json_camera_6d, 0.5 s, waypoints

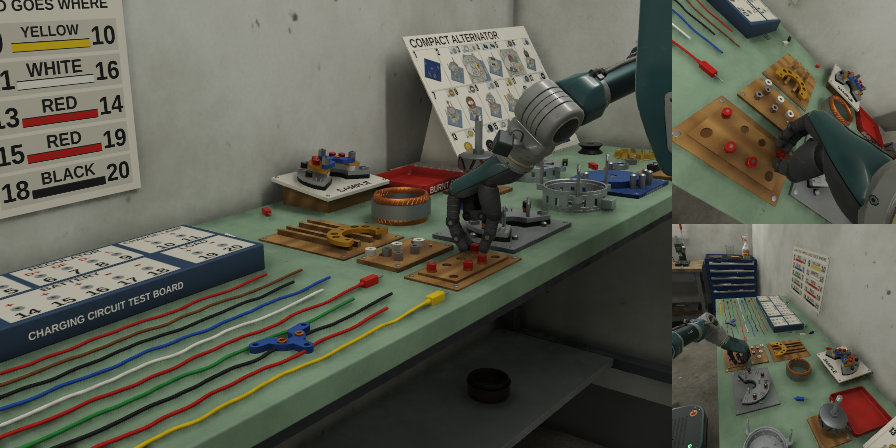R 206 28 1196, 4 96 26, -80 -12 59, 13, tips 15 32 125, 24 61 125, 6 60 126, -10 40 66, -22 39 59. Base. Camera 368, -4 -96 -27
{"arm": {"position": [0.206, 0.028, 1.196], "rotation": [-0.601, 0.233, -0.764, -0.798, -0.124, 0.590], "gripper": 0.013, "thumb": [0.015, 0.032, 0.125], "index": [0.024, 0.061, 0.125], "middle": [0.006, 0.060, 0.126], "ring": [-0.010, 0.040, 0.066], "little": [-0.022, 0.039, 0.059]}, "base": [0.000, 0.000, 0.000]}

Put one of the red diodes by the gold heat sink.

{"arm": {"position": [0.206, 0.027, 1.196], "rotation": [-0.601, 0.233, -0.764, -0.798, -0.124, 0.590], "gripper": 0.000, "thumb": [0.015, 0.033, 0.125], "index": [0.024, 0.050, 0.126], "middle": [0.006, 0.058, 0.125], "ring": [-0.010, 0.040, 0.065], "little": [-0.021, 0.039, 0.059]}, "base": [0.000, 0.001, 0.000]}
